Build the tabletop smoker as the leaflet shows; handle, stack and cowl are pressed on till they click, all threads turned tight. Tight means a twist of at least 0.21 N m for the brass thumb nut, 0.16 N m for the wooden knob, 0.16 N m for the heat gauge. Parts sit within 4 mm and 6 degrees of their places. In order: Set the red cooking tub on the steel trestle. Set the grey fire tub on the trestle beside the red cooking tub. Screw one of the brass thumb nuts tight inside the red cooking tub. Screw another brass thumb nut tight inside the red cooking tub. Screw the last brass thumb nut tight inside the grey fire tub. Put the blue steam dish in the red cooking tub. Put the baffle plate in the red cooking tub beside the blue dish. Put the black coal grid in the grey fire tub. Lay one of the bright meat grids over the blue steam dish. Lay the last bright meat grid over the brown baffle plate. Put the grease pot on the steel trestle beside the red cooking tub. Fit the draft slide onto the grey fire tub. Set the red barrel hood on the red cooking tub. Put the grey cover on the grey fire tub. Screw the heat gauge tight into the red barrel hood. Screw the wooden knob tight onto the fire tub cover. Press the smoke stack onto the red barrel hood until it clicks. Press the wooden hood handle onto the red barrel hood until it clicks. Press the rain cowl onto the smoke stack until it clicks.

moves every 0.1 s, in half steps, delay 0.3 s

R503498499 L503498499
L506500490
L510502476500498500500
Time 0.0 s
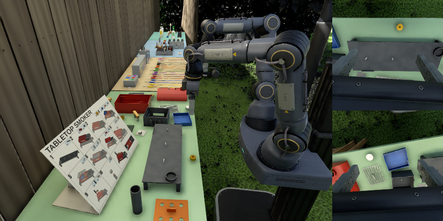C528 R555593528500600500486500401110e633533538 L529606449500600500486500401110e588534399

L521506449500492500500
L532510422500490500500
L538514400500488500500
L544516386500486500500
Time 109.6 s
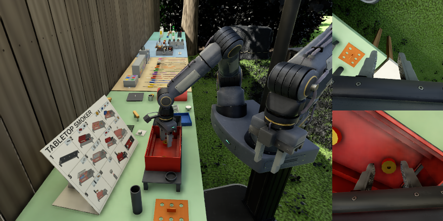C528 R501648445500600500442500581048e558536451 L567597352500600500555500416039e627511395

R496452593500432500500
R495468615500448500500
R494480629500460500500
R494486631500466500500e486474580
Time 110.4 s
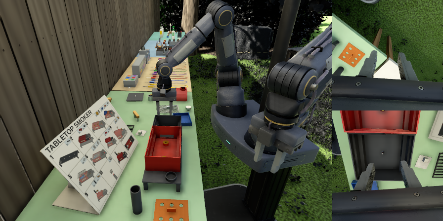C528 R499627477500600499400500493048e556516485 L567597353500600500555500416039e627511395

R481502630500474500500
R480506632502474501500
R478508631502476501500
R476508627500478500500
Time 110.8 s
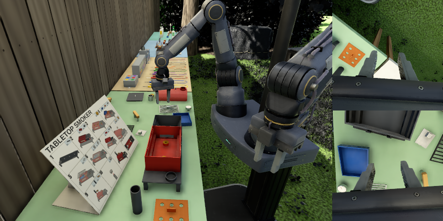C528 R496626506500600499404500472048e553513502 L567597353500600500555500416039e627511395

R476510627500478500500
R474514631502476501500
R473516628502478501500
R473516628502480501500
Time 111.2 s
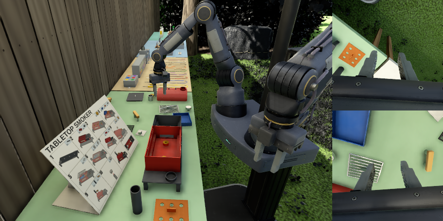C528 R491628538500600499412500453048e544518518 L567597353500600500555500416039e627511395

R472516630500480500500
R474516626499480502500
R472518630501480503500
R473518628502480501500
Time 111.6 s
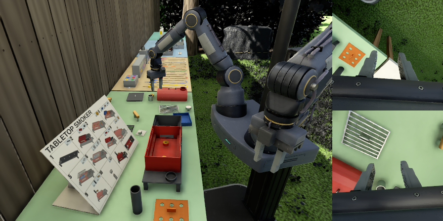C528 R485631563500600500419500441048e536525527 L567597353500600500555500416039e627511395

R472520623502480501500
R475536613502482501500
R478554596502486501500
R486580564502490501500
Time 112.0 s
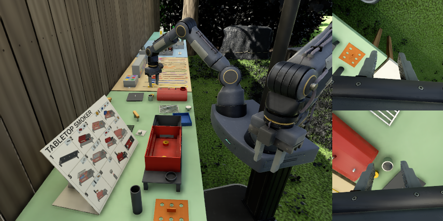C528 R479635590500600499429500430048e527539542 L567597353500600500555500416039e627511395

R492596537501494503500
R496582514
R499550502
R500522496
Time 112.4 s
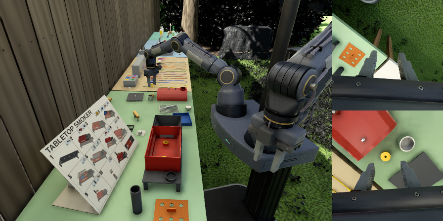C528 R474650612500600499438500422048e521564557 L567597353500600500555500416039e627511395

R501504498500500500500
R501498498
hold
hold
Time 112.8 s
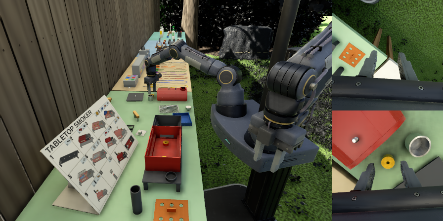C528 R474660613500600500438500421048e520568559 L567597353500600500555500416039e627511395

hold
R501494498
R502494497
hold
hold
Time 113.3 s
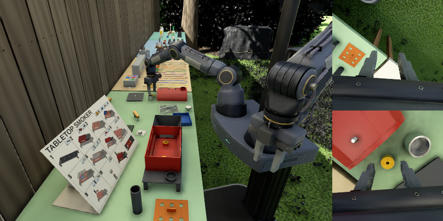C528 R474660613500600499438499421048e520568559 L567597353500600500555500416039e627511395

hold
R503512499
R504528500
R504534500
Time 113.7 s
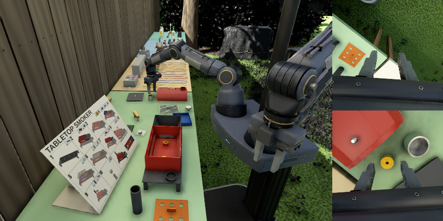C528 R474660612500600499438500421048e520568558 L567597353500600500555500416039e627511395

R503530499e492522498
R501518498
hold
hold
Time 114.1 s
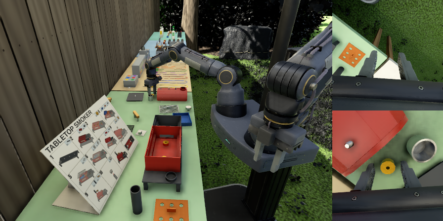C528 R474666612500600499438499421048e519571559 L567597353500600500555500416039e627511395

R504498500502500501468
R503498499
hold
hold
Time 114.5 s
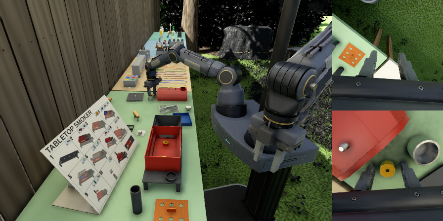C528 R474668612500600500438500421048e519573559 L567597353500600500555500416039e627511395

hold
hold
hold
hold
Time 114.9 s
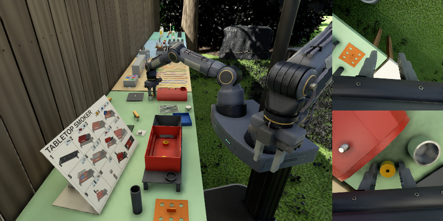C528 R474668612500600500438500421031e518572558 L567597353500600500555500416039e627511395

R503496499
R503486499
R503474499
R501454498
R501442498
R503450499
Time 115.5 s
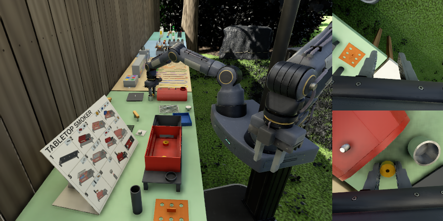C528 R474667613500600500438500421027e519572558 L567597353500600500555500416039e627511395

R503466499
R503482499
hold
hold
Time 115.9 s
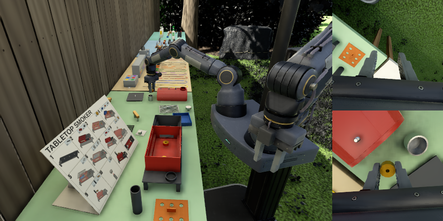C528 R474657612499600500438500421027e520566557 L567597353500600500555500416039e627511395

hold
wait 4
R501482498
R502464492500494500500
R509444466500468500500
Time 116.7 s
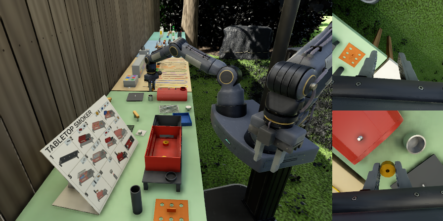C528 R474655613500600500438500421027e520565557 L567597353500600500555500416039e627511395

R517434436500440500500
R521442413501418498500
R524458400501404498500
R524474393498400499500
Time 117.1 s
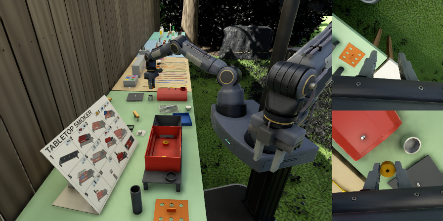C528 R475647608499600500452500412027e523552552 L567597353500600500555500416039e627511395

R524480393498400499500
R525482394500400500500
R524482396500400500500
R524484396498400499500
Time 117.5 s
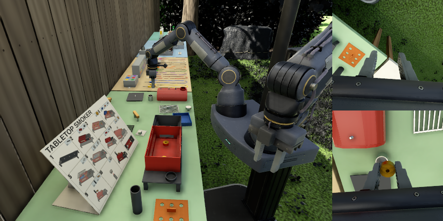C528 R479639589500600500512500401027e530539546 L567597353500600500555500416039e627511395

R524484393499398497500
R525482394500396500500
R525482394500398500500
R525484394500398500500
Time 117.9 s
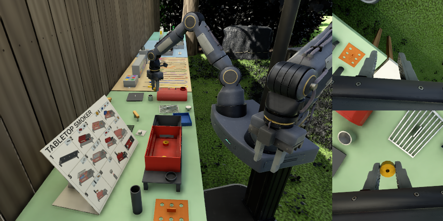C528 R484636563500600500583500444027e541526540 L567597353500600500555500416039e627511395

R524484396498400499500
R525484394498398499500
R524484396500400500500
R525484394500400500500
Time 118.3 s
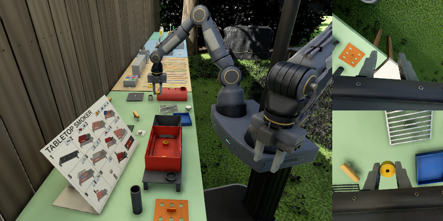C528 R489633543500600501600500508027e547522538 L567597353500600500555500416039e627511395

R525482394498398499500
R524484396498400499500e497494482
R522484397498400499500
R524484396500398500500
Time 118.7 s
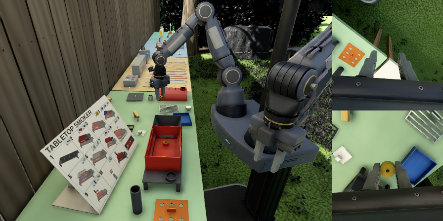C528 R493630520500600501566499575027e550519535 L567597353500600500555500416039e627511395

R524486396500400500500
R523498398498402499500
R522516408498410499500
R517544429497432501500
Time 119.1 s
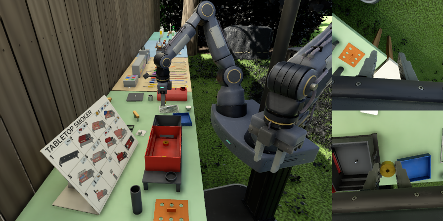C528 R499626494500600501486499599027e547519530 L567597353500600500555500416039e627511395

R511566453497456501500
R508562479498478499500
R505544496
R502520501499500502500
